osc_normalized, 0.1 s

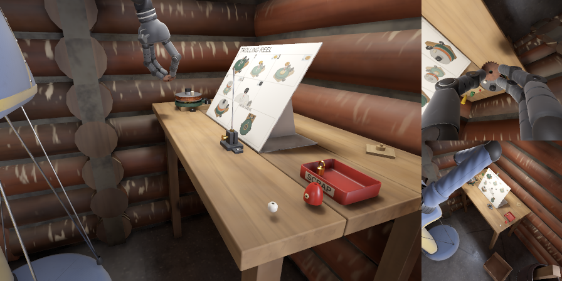R 593 83 1016, 31 19 -93, -71 70 -9, 22, tips 0 -23 176, 15 22 178, -15 21 178. Base. Camera 404 -792 1083, 36 86 -36, 92 -38 0

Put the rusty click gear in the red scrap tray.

[-0.004, -0.123, 0.009, -0.029, -0.062, 0.090, 0.90, 0.000, 0.000, 0.000, 0.000, 0.000, 0.000, 0.000, 0.000, 0.000, 0.000, 0.000, 0.000]
